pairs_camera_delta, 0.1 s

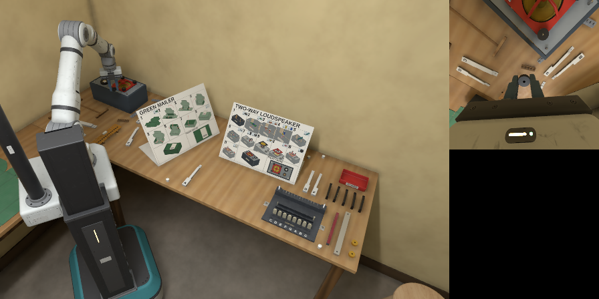R -615 -341 1809, -5 74 67, 95 -17 26, 23. Base. Camera 2012, 5 -73 -68

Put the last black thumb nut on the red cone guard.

position x=-23 y=-33 z=+41 rotation rx=+0.6 ry=-4.0 rz=-3.8 grip=-23 | base forward=+0 left=+0 turn_left=+0.0
